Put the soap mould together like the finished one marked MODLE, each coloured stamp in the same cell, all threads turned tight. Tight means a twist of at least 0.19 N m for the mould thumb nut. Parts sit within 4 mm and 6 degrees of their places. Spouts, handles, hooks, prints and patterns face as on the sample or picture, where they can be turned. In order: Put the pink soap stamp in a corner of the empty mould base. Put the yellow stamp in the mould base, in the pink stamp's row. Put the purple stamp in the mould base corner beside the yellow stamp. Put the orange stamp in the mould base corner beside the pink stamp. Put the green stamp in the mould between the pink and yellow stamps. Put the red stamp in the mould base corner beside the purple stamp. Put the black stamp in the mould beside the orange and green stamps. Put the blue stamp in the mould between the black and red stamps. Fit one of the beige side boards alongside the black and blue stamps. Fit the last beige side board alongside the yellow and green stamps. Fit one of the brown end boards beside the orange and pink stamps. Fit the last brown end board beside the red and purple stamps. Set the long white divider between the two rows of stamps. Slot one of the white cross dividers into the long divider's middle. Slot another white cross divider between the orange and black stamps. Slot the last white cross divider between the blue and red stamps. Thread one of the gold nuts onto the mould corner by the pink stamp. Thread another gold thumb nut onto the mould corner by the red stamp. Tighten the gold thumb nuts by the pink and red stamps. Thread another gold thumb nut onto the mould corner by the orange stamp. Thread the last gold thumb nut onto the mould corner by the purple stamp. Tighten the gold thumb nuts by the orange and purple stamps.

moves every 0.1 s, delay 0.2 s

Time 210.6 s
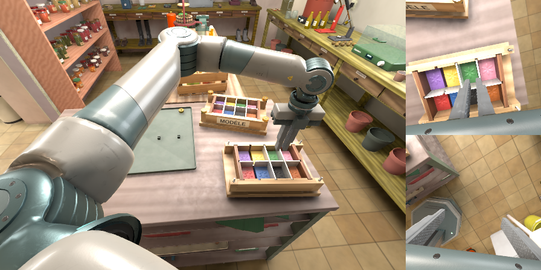C545 R631600257500600500583500444128e655544177 L562615357500600501600500493013e478540373 E534545

L431499526499516501507
L432499526499516501500
L432499526500516501500
L432499526500517500500
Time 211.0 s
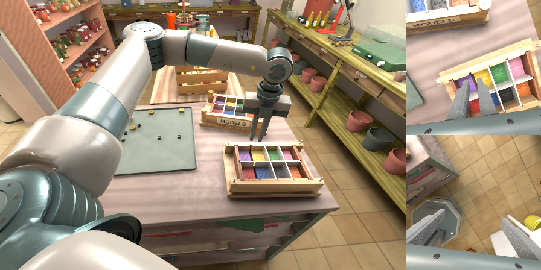C545 R631600257500600500583500444128e655544176 L541614366500600500597500475020e456540376 E534545

L431500526500517500500e433503494
L431500526500517500500e435501490
L431499526500516501500e436502487
L432499526500516501500e440506485
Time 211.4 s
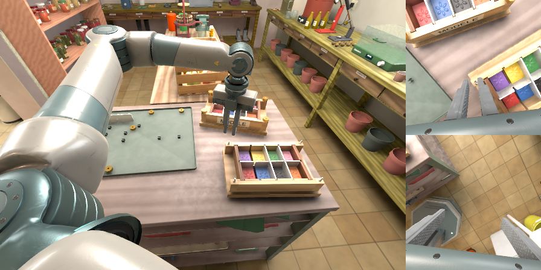C545 R631600257500600500583500444128e655544176 L516614376501600501589500455020e433541374 E534545

L432499526500516501500e440506482
L432500526500517501500
L432500526500517500500
L432499526500517500500
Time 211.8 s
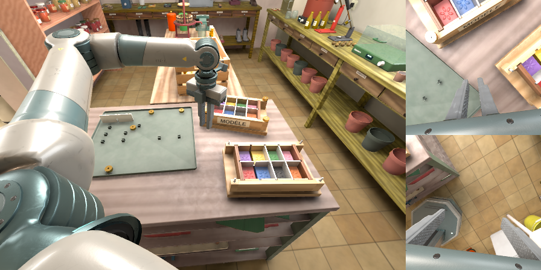C545 R631600257500600500583500444128e656544176 L494614385500600500579500439020e412543368 E534545

L432499526500516500500
L432499526500516501500
L432499526500516501500
L433499526500517501500
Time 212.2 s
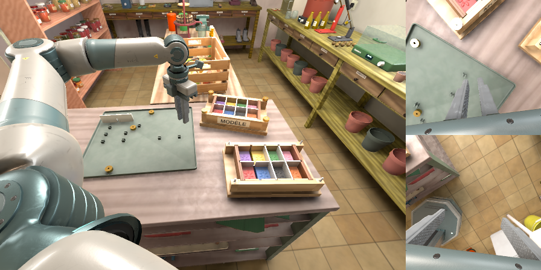C545 R631600257500600500583500444128e656544177 L474614392501600500568499427020e395546360 E534545

L432499526501517501500
L432499526501517501500
L432499526501517500500
L433499526500517500500
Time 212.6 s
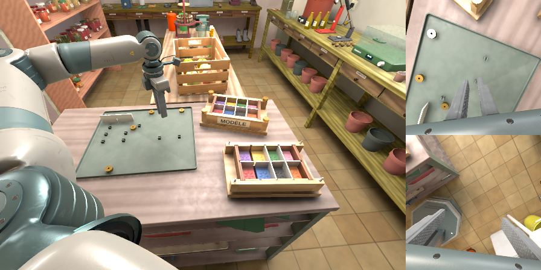C545 R631600257500600500583500444128e656544177 L449614402500600500551500414020e383548351 E534545

L433499525500517500500
L433499525500516501500
L433499525501516501500
L432499526501516501500
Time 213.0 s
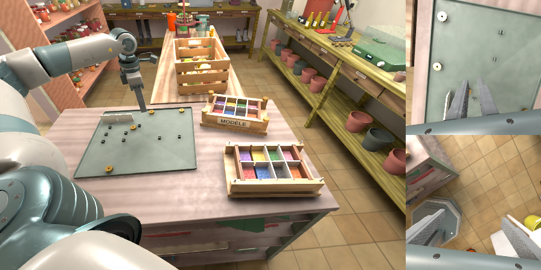C545 R632600257500600500583500444128e656544177 L427614411501600499534499406020e376550344 E534545

L433501526501516501500
L437510524501515501500
L445520521501513501500
L463530514501509501500
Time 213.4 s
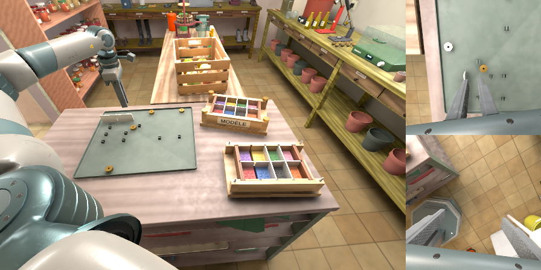C545 R632600257500600500583500444128e656544177 L406616420501600500516500401020e373551341 E534545

L480534507500506501500
L494530502
L499522500
L500512499
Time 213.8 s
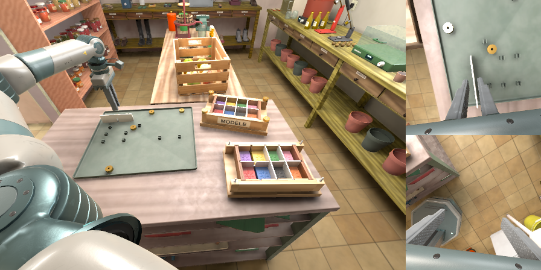C545 R632600257500600500583500444128e656544177 L398626422500600499510499400020e374552342 E534545

hold
hold
hold
hold
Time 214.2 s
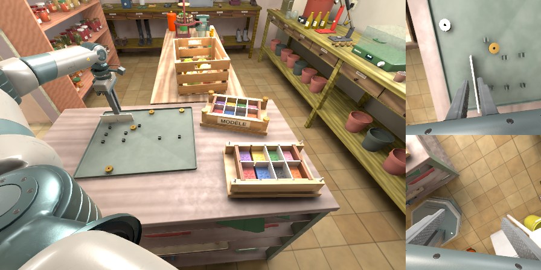C545 R632600257500600500583500444128e656544177 L398629423500600500509500400020e374553342 E534545

hold
L501498499
L502498498
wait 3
L502504499
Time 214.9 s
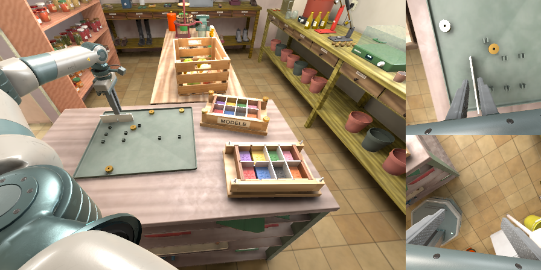C545 R632600257500600500583500444128e656544177 L399629422500600500509500400020e374553342 E534545

L503510498
L503518498
L502523499
L501521499
L500517499
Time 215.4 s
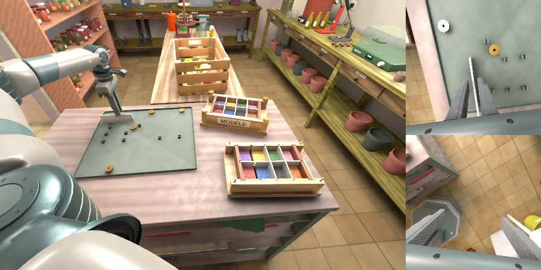C545 R632600257500600500583500444128e656544177 L400633422500600500509500400020e374553342 E534545

hold
hold
hold
L501499499501500500480
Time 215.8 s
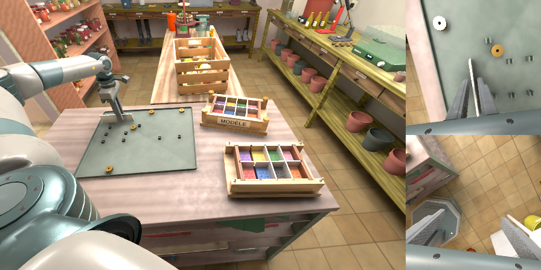C545 R632600257500600500583500444128e656544177 L399639422500600499510499400020e375554343 E534545

hold
hold
hold
hold
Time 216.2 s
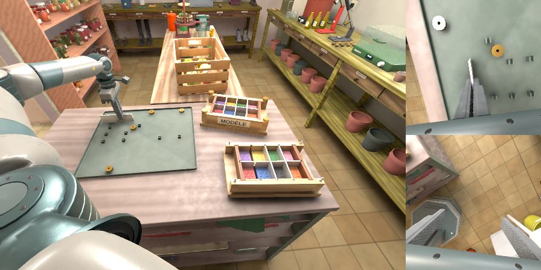C545 R632600257500600500583500444128e656544177 L400639422500600500510500400003e375554343 E534545

hold
L500493499
L500484499
L500468499
L501455497
L508445494500497500500
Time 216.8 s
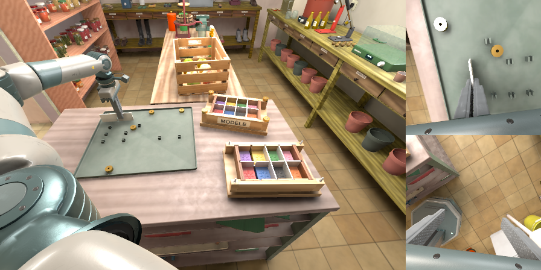C545 R632600257500600500583500444128e656544177 L400635422500600500509500400003e374553342 E534545

L517443490499494500500
L533451483499490500500
L547464477499487500500
L557478472500484500500
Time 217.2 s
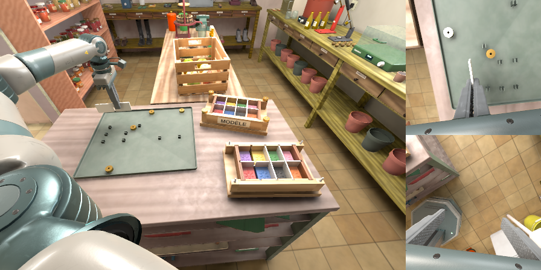C545 R632600257500600500583500444128e656544177 L404617420500600500515500401003e373551341 E534545

L562488470500483500500
L564494468500482499500
L565498468499482499500
Re500501501 L564499468499481499500e515497515
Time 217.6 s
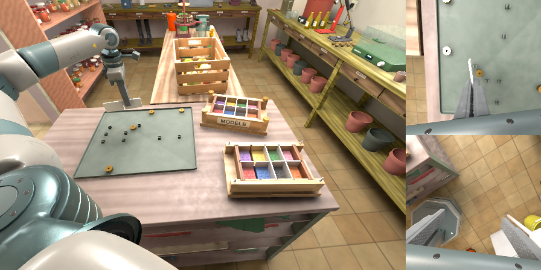C545 R632600257500600500583500444128e656544177 L424612411499600501533501406003e374551342 E534545

L565499468499481499500e519497519
L565499468500481499500e523496521
L565499468500481499500e526497523
L564499468500481500500e529497525
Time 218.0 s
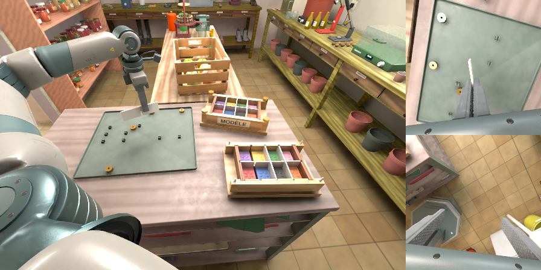C545 R632600257500600500583500444128e656544177 L448612400500600500555500416003e379550348 E534545

L564499468500481500500e532497526
L564499468499481500500e537497528
L564499468499481499500e540498528
L564499468499481499500e544497528
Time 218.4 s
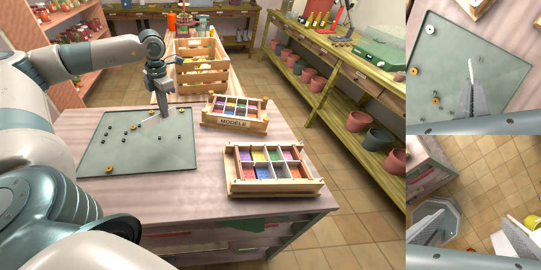C545 R631600257500600500583500444128e656544177 L466612391499600501570501428003e389549356 E534545

L564499468500481499500e549497528
L564499468500481500500e551495527
L564499469500481500500
L563499469500481500500
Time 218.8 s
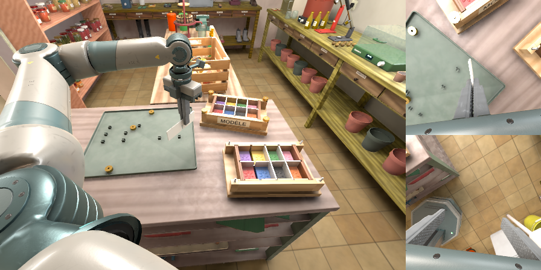C545 R631600257500600500583500444128e656544177 L488612381500600500583500445003e404548365 E534545

L564499469500481499500
L564499468500481499500
L564499468500481499500
L563499468500482499500
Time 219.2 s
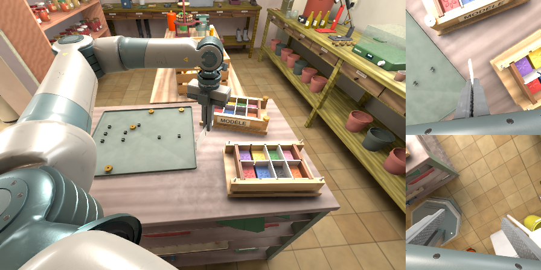C545 R631599257500600500583500444128e656544177 L511611370500600500594500467003e424546373 E534545

L563499469500483499500e568495509
L562501469500484499500
L559503471500484500500
L549506475500486500500
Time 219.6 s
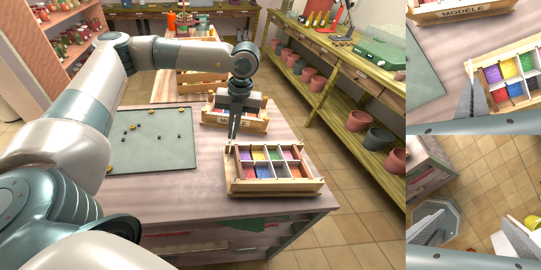C545 R631600257500600500583500444128e655544177 L532612360500600500599500486003e446545376 E534545

L538508481500488499500
L524509488500491499500
L513509493500494499500
L504506497500496499500
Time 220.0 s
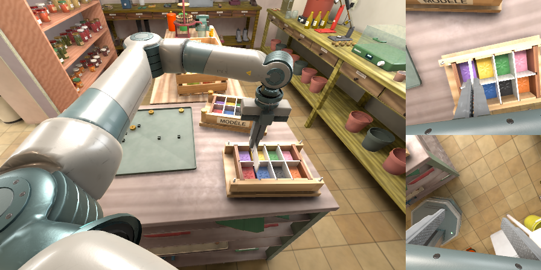C545 R631600257500600500583500444128e655544177 L544614354499600500600501498003e462546376 E534545

hold
hold
hold
hold
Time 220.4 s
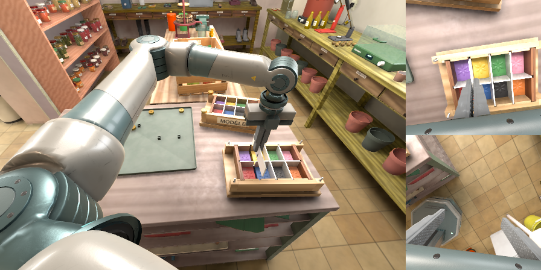C545 R631600257500600500583500444128e655544177 L546616353500600500600500502003e464547376 E534545

hold
L498500500
L497500500
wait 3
L499499500
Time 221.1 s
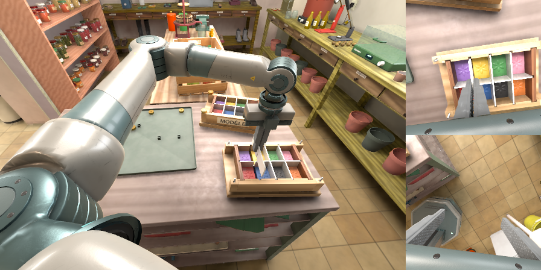C545 R631600257500600500583500444128e655544177 L546616354500600500600500502003e463547376 E534545

hold
L499500500
L498504499
L498508499
L497511498
L498512499
L498511499
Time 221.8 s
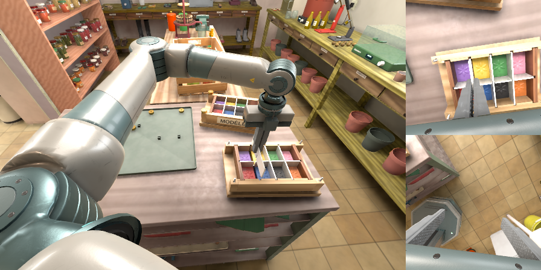C545 R631600257500600500583500444128e655544177 L545619353500600500600500501003e463549376 E534545

L498509500
hold
hold
hold
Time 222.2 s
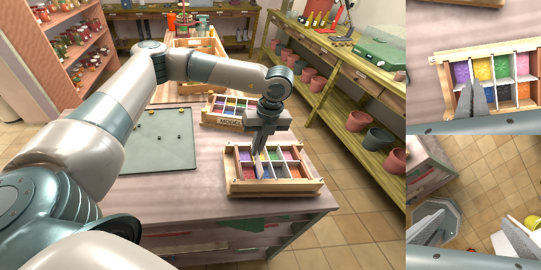C545 R631600257500600500583500444128e655544177 L545622353500600500600500502003e463551376 E534545

hold
L499503499
L499507499
L499512499
L499514500
L499513500
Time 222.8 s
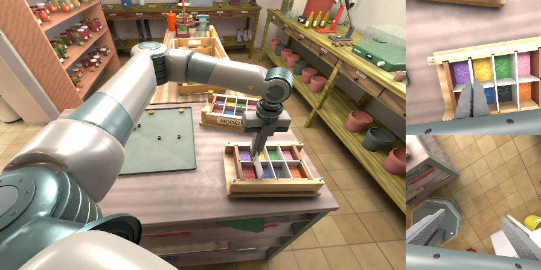C545 R631600257500600500583500444128e655544177 L545624353500600500600500501003e463552376 E534545

L499510500
L499508499
L498507499
hold
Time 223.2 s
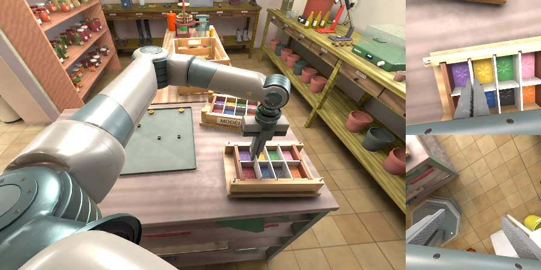C545 R631600257500600500583500444128e655544177 L545628353500600500600500501003e463555376 E534545

hold
hold
hold
L499503500
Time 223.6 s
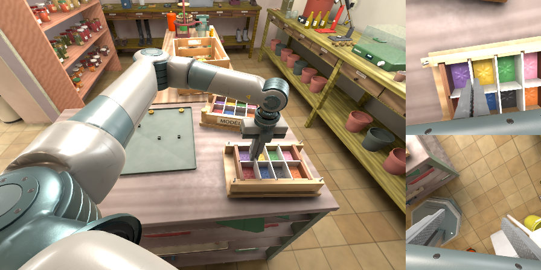C545 R631600257500600500583500444128e655544176 L545629353500600500600500502003e463555376 E534545

L499506500
L499509500
L499508500
hold
hold
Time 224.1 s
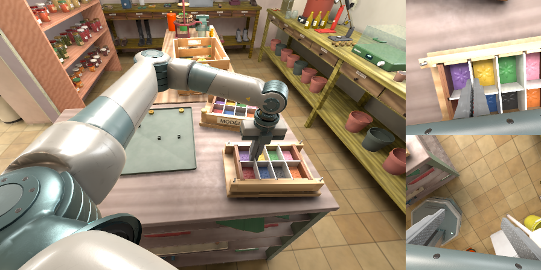C545 R631600257500600500583500444128e655544177 L545632353500600500600500501003e463557376 E534545

L499501500
hold
hold
L499501499500500500510
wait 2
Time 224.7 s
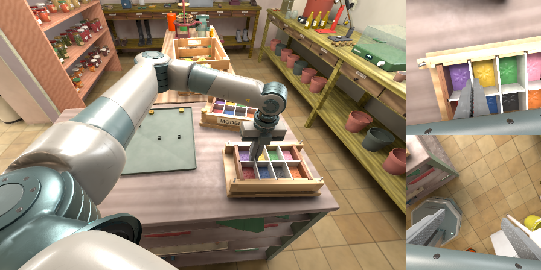C545 R631600257500600500583500444128e655544177 L545632353500600500600500502003e463557376 E534545

hold
L498495500
L498489500
L498477500e502486500
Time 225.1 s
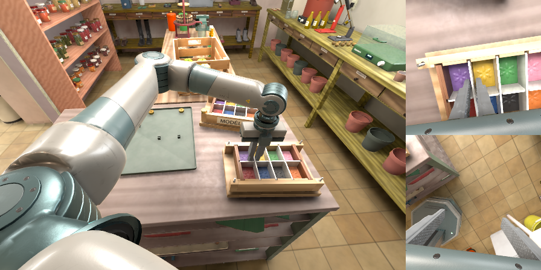C545 R631600257500600500583500444128e655544177 L545633353500600500600500501013e463557376 E534545

L499462500e501476501
L491453506500499500500
L476455516500497500500
L460466528500496500500
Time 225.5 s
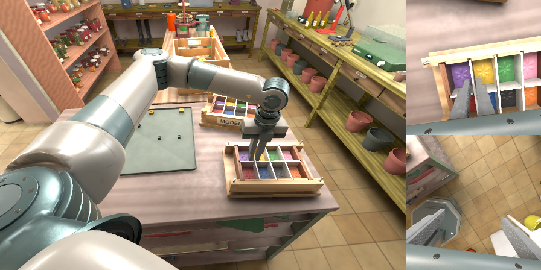C545 R631600257500600500583500444128e655544176 L545626353500600500600500501013e463551376 E534545

L448481537500495500500
L444492541500494500500
L442498542500494500500
L442499542500493501530
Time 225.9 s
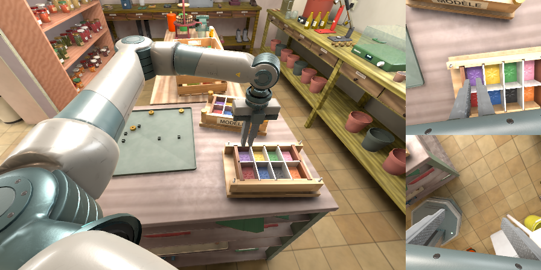C545 R631601257500600500583500444128e655545177 L533615362500600500600500506013e446548376 E534545

L441499543500493501500e443499490
Re500500503 L441499543500493501500
L441499543500494500500
L442498543500494500500
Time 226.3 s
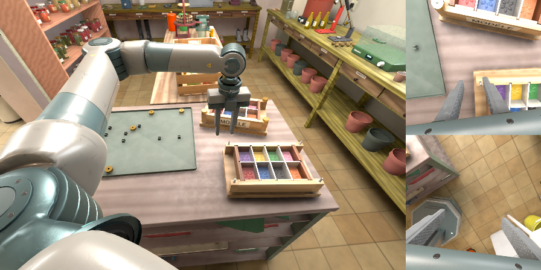C545 R631600257500600500583500444128e655545177 L514614376500600500599500514043e427547373 E534545

L442499542501494500500
L442500543501493500500
L442500543501493500500
L442499543500493501500
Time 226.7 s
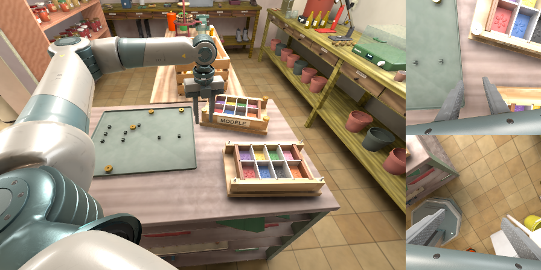C545 R631599257500600500583500444128e656543176 L493614392500600500598500522043e411547368 E534545

L441499542500494501500
L442499542501494501500e477499488
L442499542501493500500
L442499542501493500500
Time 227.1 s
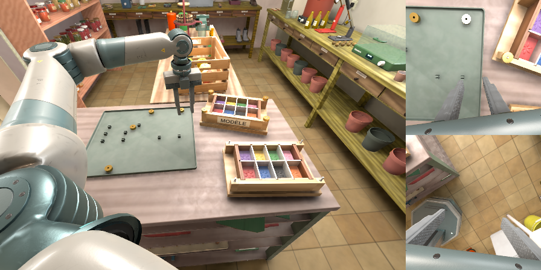C545 R631599257500600500583500444128e656543176 L476614405500600499596500528043e401548363 E534545

L441500542501493500500
L442500542501494501500
L442499542501494501500
L443501542501494501500
